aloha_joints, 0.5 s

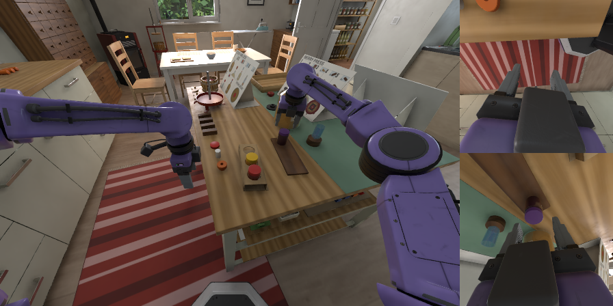R joints 114 18 61 40 -36 -100 -115, 707 -247 910, 22 -6 -97, 28 96 0, 64. L joints 151 25 39 110 -18 -79 -17, 445 129 879, 0 0 -100, -100 -4 0, 64. Torso joints 552. Base. Camera 133 -1 1279, 72 0 -69, 0 -100 0
[2.644, 0.434, 0.684, 1.918, -0.310, -1.373, -0.298, 0.68, 1.982, 0.308, 1.061, 0.698, -0.633, -1.741, -2.015, 0.68, 0.552, 0.000, 0.000, 0.000]

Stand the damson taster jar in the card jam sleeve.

[2.644, 0.434, 0.684, 1.917, -0.309, -1.373, -0.298, 0.68, 1.969, 0.297, 1.050, 0.661, -0.656, -1.708, -2.030, 0.68, 0.552, 0.000, 0.000, 0.000]
